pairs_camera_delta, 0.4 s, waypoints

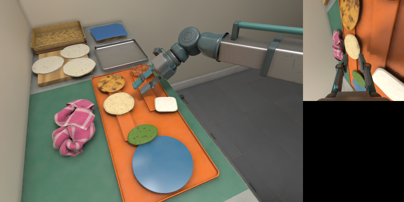R -39 -49 654, -74 62 27, 60 41 69, 30. Camera 498, -2 -71 -71

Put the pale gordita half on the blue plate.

position x=-28 y=+36 z=+22 rotation rx=+0.0 ry=+0.3 rz=-0.3
